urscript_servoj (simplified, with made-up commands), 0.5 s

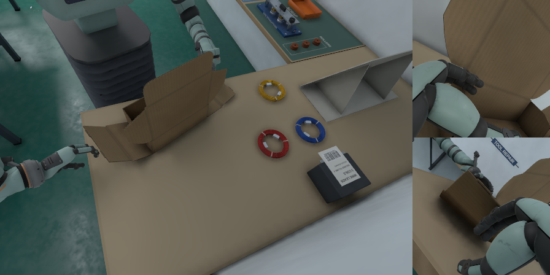R joints 37 45 -12 68 147 -111 -51, 493 -270 51, -2 46 -89, -3 89 46, 37, tips 13 15 105, 18 64 105, 3 64 105. L joints 8 29 -14 105 114 -33 9, 463 112 75, 8 -99 -15, -98 -5 -16, 71, tips 23 1 104, 18 -83 106, 3 -82 105. Torso joints 227. Base. Camera 855 -199 628, -34 38 -86, 61 79 10
right: servoj([0.6416, 0.7885, -0.2045, 1.1810, 2.5714, -1.9354, -0.8820])
right: rq_move(139)
right: set_thumb([0.013, 0.015, 0.105])
right: set_index([0.018, 0.064, 0.105])
right: set_middle([0.003, 0.064, 0.105])
left: servoj([0.1358, 0.5012, -0.2504, 1.8268, 1.9826, -0.5695, 0.1577])
left: rq_move(30)
left: set_thumb([0.023, 0.001, 0.104])
left: set_index([0.018, -0.083, 0.106])
left: set_middle([0.003, -0.082, 0.105])
set_torso([0.227])
set_base([0.000, 0.000, 0.0000])

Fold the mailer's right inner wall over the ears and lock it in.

right: servoj([0.6205, 0.7080, -0.1910, 1.2215, 2.4621, -1.8826, -0.8818])
left: servoj([0.1331, 0.4849, -0.2469, 1.8046, 2.0022, -0.5854, 0.1379])
left: rq_move(23)
left: set_thumb([0.008, 0.004, 0.103])
left: set_index([0.018, -0.082, 0.106])
left: set_middle([-0.002, -0.082, 0.104])
set_base([0.000, 0.000, 0.0002])
